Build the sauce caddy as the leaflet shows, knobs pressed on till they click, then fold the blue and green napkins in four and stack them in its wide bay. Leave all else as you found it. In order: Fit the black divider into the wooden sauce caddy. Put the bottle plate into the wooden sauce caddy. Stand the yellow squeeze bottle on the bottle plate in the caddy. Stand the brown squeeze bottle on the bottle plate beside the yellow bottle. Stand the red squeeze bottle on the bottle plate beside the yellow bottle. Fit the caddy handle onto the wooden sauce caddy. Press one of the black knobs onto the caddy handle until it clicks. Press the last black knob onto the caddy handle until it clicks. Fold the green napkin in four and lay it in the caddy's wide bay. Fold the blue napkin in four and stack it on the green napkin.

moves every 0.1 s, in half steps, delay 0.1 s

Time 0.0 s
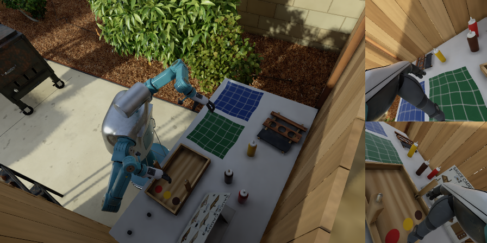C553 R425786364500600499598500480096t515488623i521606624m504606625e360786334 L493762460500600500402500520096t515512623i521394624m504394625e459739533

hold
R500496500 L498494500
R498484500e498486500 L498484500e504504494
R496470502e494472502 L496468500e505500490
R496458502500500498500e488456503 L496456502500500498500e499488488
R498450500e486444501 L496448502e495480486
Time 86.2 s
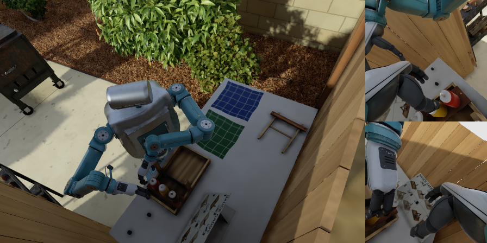C553 R414751333525597494594474479081t515499624i521595625m504594625e326757347 L416771365501600499555500583061t515491624i521416626m504416626e497740412

B504527532
B505534540
B506540548
B507546554
B507550560
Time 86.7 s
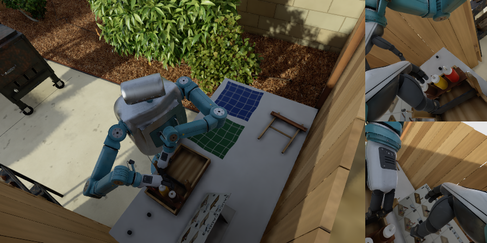C553 R449751344526597498596474493081t515499624i521595625m504594625e363757345 L446771376501600499542500591061t515491624i521416626m504416626e521740438

B507555566
B507559570
B507562574
B507564577
B508566579
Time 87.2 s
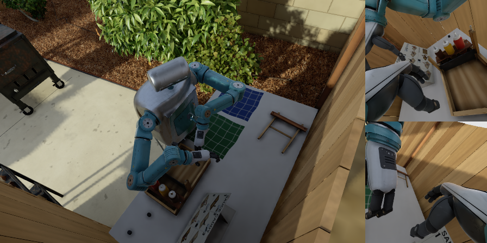C553 R506751378525597505595474519081t515499624i521595625m504594625e424757357 L495771408501600499517500599061t515491624i521416626m504416626e551740489

B508567581
B508568581
B508568581
B508567579
B507565577
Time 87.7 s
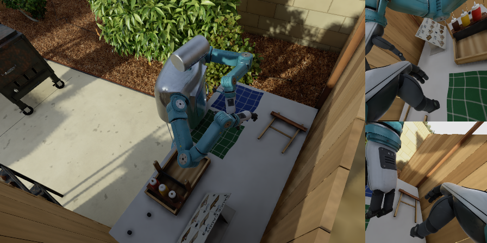C553 R558751434522597513584474547081t515499624i521595625m504594625e487757389 L538771459501600500486501599061t515491624i521416626m504416626e568740553

B507562574
B507558571
B507554566
B507550560
B507546554
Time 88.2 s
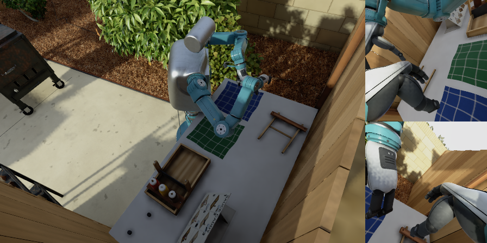C553 R587751494518597518569474568081t515499624i521595625m504594625e530757430 L562771513501600500460501592061t515491624i521416626m504416626e565740610

B506540548
B505534541
B504527533
B503520525
B503514517
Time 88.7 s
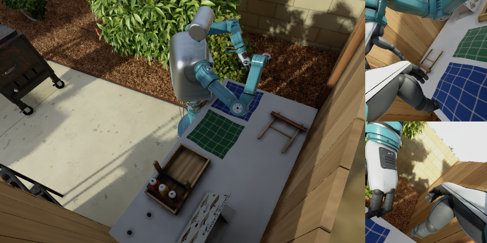C553 R597751533515597521557474578081t515499624i521595625m504594625e549757457 L568771548501600500446501584061t515491624i521416626m504416626e557740641

B502507508
hold
hold
hold
hold
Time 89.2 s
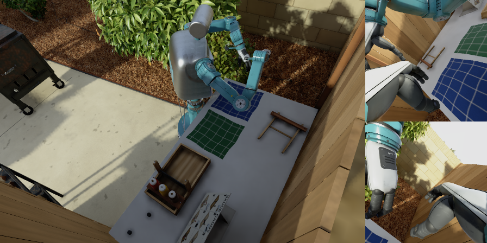C553 R597751538515597521555474579081t515499624i521595625m504594625e551757460 L569771552501600500444500583061t515491624i521416626m504416626e556740643

hold
hold
R502502496t501501500i500499500m500499500
R509514483498500502500t501502500
R518528465498502502500t500504500i500497500m500497500
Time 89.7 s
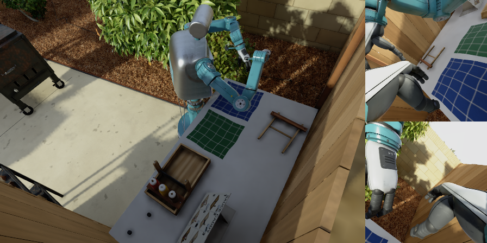C553 R598752537515597521555474580080t515499624i521594625m504594625e550757460 L569771552501600500444501583061t515491624i521416626m504416626e556740643

R532544444496504504500t500504500i500497500m500499500
R541556427494504506500t500508501i500494501m500497500
R546564417492506505500t500501500i500498500m500499500
R548568413492506505500t500505500i500496500m500498500
R548568413492506505500t500500499i500499500m500498500
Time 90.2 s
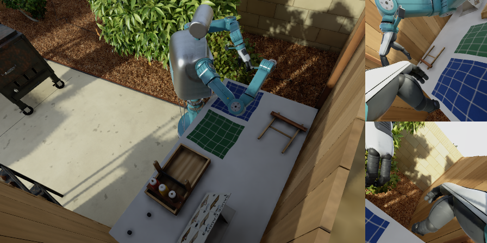C553 R607765520511598516559481579070t515505625i521589625m504591625e540758453 L569771552501600500444501583061t515491624i521416626m504416626e556740643

R548568411492506505500t500501500i500499500m500499500
R548568411492506505500t500507500i500495500m500496500
R548570413492506505500t500506500m500495500
R550570413492506505500i500495500m500495500
R550570413490506505500t500504500i500495500m500495500
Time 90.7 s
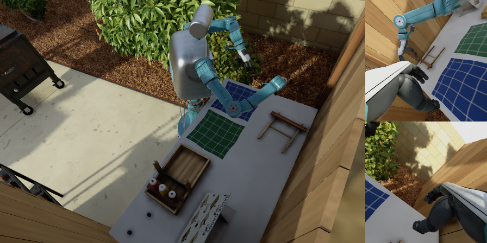C553 R620784496506599509563489577058t515512624i521583625m504586625e539761454 L569771552501600500444501583061t515491624i521416626m504416626e556740643

R550568413490506505500m500495500
R548568415492504505500t500504500i500495500m500495500
R545568419492504505500m500495500
R541568429492504503500t500502500m500499500
R527562456494504504500t500508499i500494499m500498499
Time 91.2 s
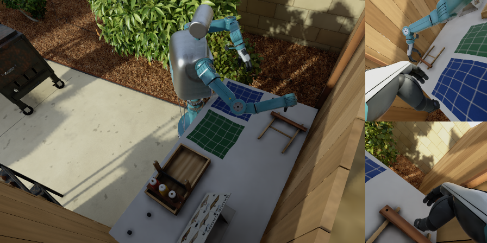C553 R632802473501600502567498574046t515516624i521577625m504578625e550763462 L569771552501600500444501583061t515491624i521416626m504416626e556740643

R513550481t500501500i500498500m500499500
R504530494t500505500i500496500m500497500
Rt500497500i500503500m500499500
Rt500497500i500503500
hold
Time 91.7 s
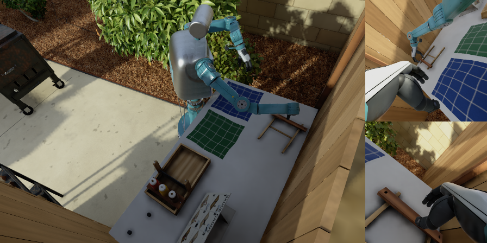C553 R634811469500600500568500574041t515520624i521574625m504576625e552765465 L569771552501600500444500583061t515491624i521416626m504416626e556740643

hold
R502516500
R504532500
R504546500
R502552498
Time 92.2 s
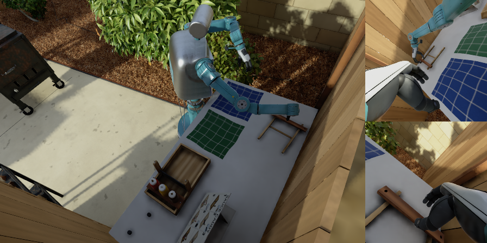C553 R635815469500600500568500573044t515517624i521576625m504576625e553766467 L569771552501600500444500583061t515491624i521416626m504416626e556740643

R500548500
R500538500
R500522500
hold
hold
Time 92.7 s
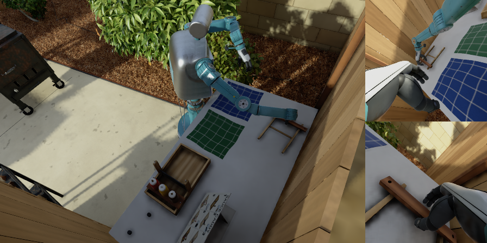C553 R635825469500600500568500573044t515517624i521576625m504576625e554768470 L569771552501600500444500583061t515491624i521416626m504416626e556740643

Rt500503500i500498500m500498500
Rt500508500i500492500m500492500
Rt500511500i500488500m500489500
Rt500511500i500488500m500489500
Rt500510500i500488500m500489500
Rt500499500i500499500m500499500
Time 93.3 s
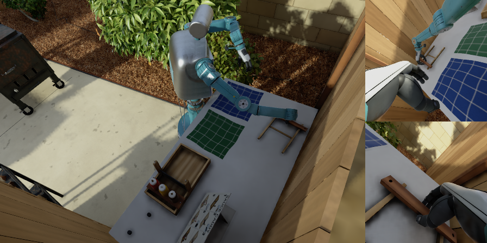C553 R635825469500600500568500573023t515527624i521565626m504565625e554768470 L569771552501600500444500583061t515491624i521416626m504416626e556740643

Rt500505498i499497498
Rt501513496i499494497m500499498
R500496500t501517495i499491497m500497498
R500476500t501515496i500490497m500496498
R500452500t502515496i500488497m500494499
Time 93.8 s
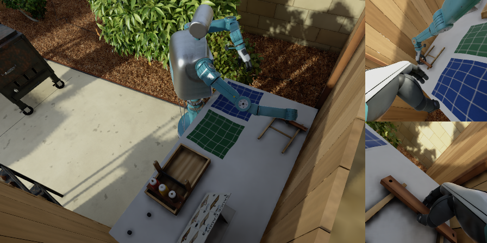C553 R635824469500600500568500574022t515529624i521564625m504565625e554768469 L569771552501600500444500583061t515491624i521416626m504416626e556740643

R500442498
R500444500
R500464500m500495498
R500486502500500500500
hold
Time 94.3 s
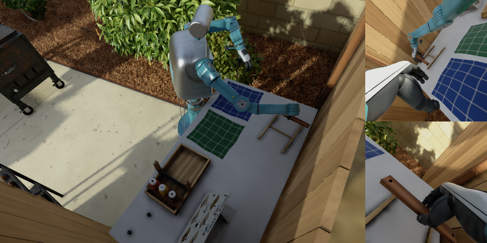C553 R635812469500600500568500573021t515528624i521564626m504564625e553765466 L569771552501600500444500583061t515491624i521416626m504416626e556740643

hold
R498478506 L500478500
R495454516502502498500 L500454500
R483436539507506492500e458494461 L500426500
R470430564509508489500 L500406500
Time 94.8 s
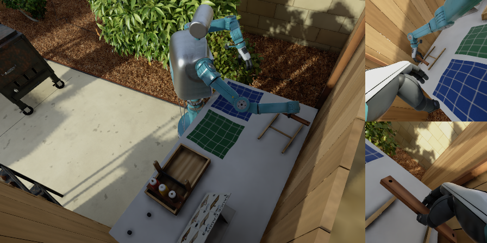C553 R634806471501600501569499573021t515528624i521564626m504564625e548764462 L569764552501600500444500583061t515491624i521416626m504416626e556735642

R460426584511508489500 L498392500
R458426591513508489500 L498388500e489416489
R458424591515510487500 L500390500e482408493
R458424591515510487500e473490480 L500398500e478414493
R458424591513510487500e475476478 L498420500e478430493
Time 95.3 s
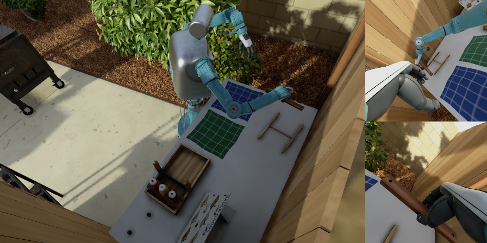C553 R624786494513599509574484566021t515528624i521564626m504564625e535761452 L569736552501600500444500583061t515491624i521416626m504416626e553714639

R460424590513510487500 L500442500e482452495
R460426588513508489500 L500468500
R465432582513508489500
R472446566511508491500 L502500500
R479462547509504493500
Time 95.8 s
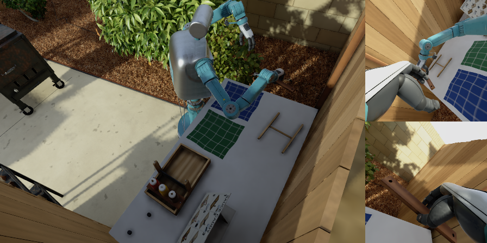C553 R615768516525595518576469557021t515528624i521564626m504564625e535757450 L569726552501600500444500583061t515491624i521416626m504416626e550708638

R488478525504502496500
hold
hold
hold
hold
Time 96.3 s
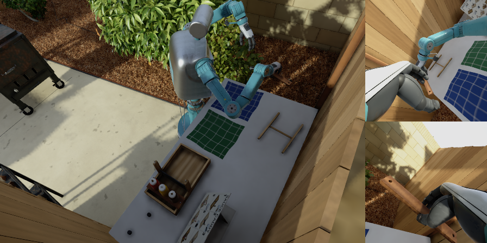C553 R613764521528594520576466555021t515528624i521564626m504564625e536758451 L569726552501600500444500583061t515491624i521416626m504416626e550708638

hold
B498497497
B495491492
B491485486
B487480480
B483474475
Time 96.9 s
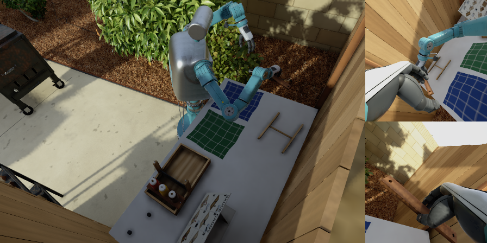C553 R608764509529594518579466552021t515528624i521564626m504564625e529758442 L566726542501600500447501585061t515491624i521416626m504416626e551708629

B479469470
B476464465
B473460460
B470456456
B467453453
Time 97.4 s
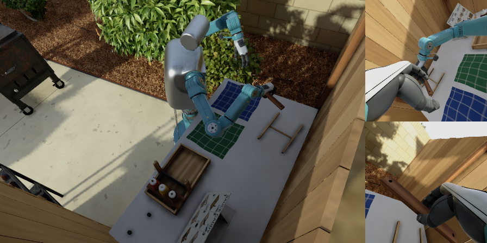C553 R588764469531594514585466540021t515528624i521564626m504564625e499758413 L550726507501600500460500591061t515491624i521416626m504416626e547708595

B465449450
B463447447
B461445444
B460443443
B459442442
